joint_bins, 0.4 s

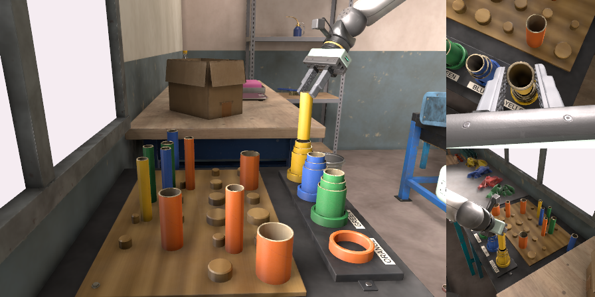R joints 71 6 36 122 47 46 -97, 468 -158 250, 55 31 -77, 50 -87 0, 32. Torso joints 469. Base. Camera 723 696 363, -4 -95 -30, -100 4 0

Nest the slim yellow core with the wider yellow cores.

127 131 128 130 129 124 124 67 128 128 128 128
